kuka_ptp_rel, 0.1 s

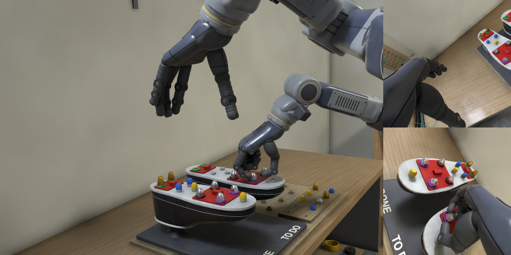R joints 36 50 -74 103 44 -74 13, 483 -42 156, 0 0 -100, 76 65 0, 11, tips 17 29 106, 18 66 108, 6 44 74, -10 40 66, -21 39 59. L joints -44 102 57 123 -81 -104 -77, 392 267 380, 0 0 -100, -100 0 0, 96, tips 15 12 123, 21 -106 124, 4 -106 125, -13 -107 122, -28 -104 102. Torso joints 676. Base. Camera 3 747 482, 64 -74 -20, -77 -64 -6

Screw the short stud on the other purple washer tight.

R: PTP_REL {A1 -1.59, A2 0.71, A3 0.76, A4 -1.74, A5 0.28, A6 0.41, A7 -0.08}
R: GRIP(10.6)
L: PTP_REL {A1 0.19, A2 0.08, A3 0.09, A4 -0.01, A5 0.02, A6 -0.03, A7 -0.17}
